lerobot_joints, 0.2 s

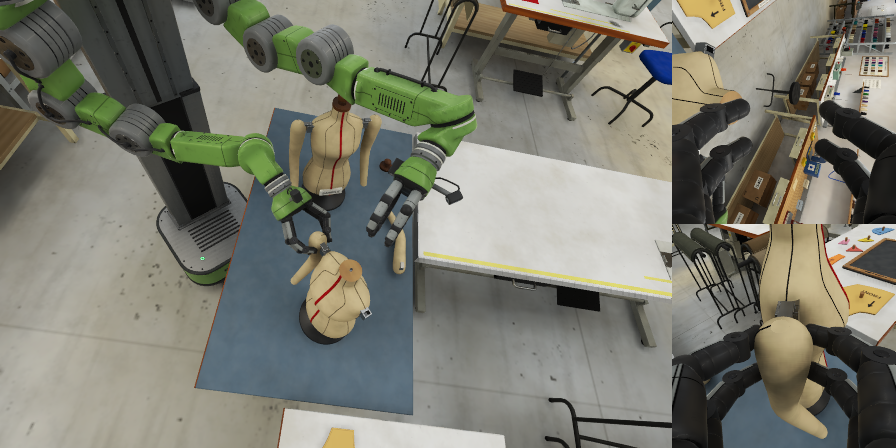R joints -36 -12 79 39 -21 -60 150, 667 77 337, 91 7 -42, 4 -100 -8, 27, tips 19 -21 145, 18 22 145, -18 25 145, -18 -25 146. L joints 12 75 24 6 98 -108 138, 775 116 531, 31 -85 -43, 9 -43 90, 55, tips 19 36 146, 18 -36 146, -18 -36 147, -18 36 146. Torso joints 776. Base. Camera 882 -179 1049, -29 40 -87, 62 77 15
{"right_j1.pos": -35.6, "right_j2.pos": -11.5, "right_j3.pos": 79.4, "right_j4.pos": 39.3, "right_j5.pos": -20.5, "right_j6.pos": -60.2, "right_j7.pos": 150.0, "right_grip.pos": 22, "right_thumb_x.pos": 18.6, "right_thumb_y.pos": -21.3, "right_thumb_z.pos": 144.9, "right_index_x.pos": 18.4, "right_index_y.pos": 22.1, "right_index_z.pos": 144.9, "right_middle_x.pos": -18.4, "right_middle_y.pos": 25.0, "right_middle_z.pos": 145.4, "right_ring_x.pos": -18.4, "right_ring_y.pos": -24.7, "right_ring_z.pos": 145.5, "left_j1.pos": 11.9, "left_j2.pos": 74.7, "left_j3.pos": 23.9, "left_j4.pos": 6.4, "left_j5.pos": 97.7, "left_j6.pos": -108.4, "left_j7.pos": 138.0, "left_grip.pos": 44, "left_thumb_x.pos": 18.8, "left_thumb_y.pos": 35.5, "left_thumb_z.pos": 146.5, "left_index_x.pos": 18.4, "left_index_y.pos": -35.6, "left_index_z.pos": 146.4, "left_middle_x.pos": -18.4, "left_middle_y.pos": -35.8, "left_middle_z.pos": 146.6, "left_ring_x.pos": -18.4, "left_ring_y.pos": 36.1, "left_ring_z.pos": 146.3, "t1.pos": 776.4, "forward.pos": 0.0, "left.pos": 0.0, "turn_left.pos": 0.0}

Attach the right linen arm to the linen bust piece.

{"right_j1.pos": -35.5, "right_j2.pos": -11.3, "right_j3.pos": 79.3, "right_j4.pos": 39.0, "right_j5.pos": -20.4, "right_j6.pos": -60.3, "right_j7.pos": 149.9, "right_grip.pos": 11, "right_thumb_x.pos": 18.6, "right_thumb_y.pos": -18.3, "right_thumb_z.pos": 143.9, "right_index_x.pos": 18.4, "right_index_y.pos": 16.1, "right_index_z.pos": 143.9, "right_middle_x.pos": -18.4, "right_middle_y.pos": 18.0, "right_middle_z.pos": 143.9, "right_ring_x.pos": -18.4, "right_ring_y.pos": -17.8, "right_ring_z.pos": 144.0, "left_j1.pos": 11.9, "left_j2.pos": 75.1, "left_j3.pos": 23.3, "left_j4.pos": 6.5, "left_j5.pos": 97.7, "left_j6.pos": -108.3, "left_j7.pos": 137.9, "left_grip.pos": 44, "left_thumb_x.pos": 18.8, "left_thumb_y.pos": 35.5, "left_thumb_z.pos": 146.5, "left_index_x.pos": 18.4, "left_index_y.pos": -35.9, "left_index_z.pos": 146.4, "left_middle_x.pos": -18.4, "left_middle_y.pos": -36.3, "left_middle_z.pos": 146.0, "left_ring_x.pos": -18.4, "left_ring_y.pos": 36.9, "left_ring_z.pos": 146.2, "t1.pos": 776.2, "forward.pos": -0.1, "left.pos": 0.0, "turn_left.pos": 0.0}
